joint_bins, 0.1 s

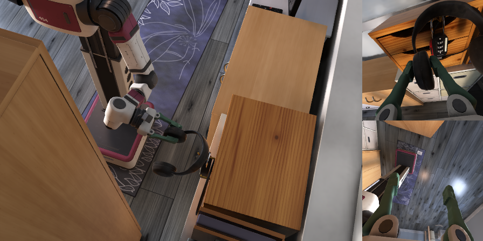R joints 13 134 119 -45 82 -155, 271 -288 432, 0 0 -100, 0 -100 0, 100. L joints 6 24 109 -51 -108 -108, 329 515 252, -4 95 -31, 100 4 1, 32. Torso joints 931. Camera 791 679 1374, -41 -13 -90, -32 95 1

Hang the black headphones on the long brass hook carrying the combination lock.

128 127 128 128 128 128 255 127 130 128 131 128 130 0 128
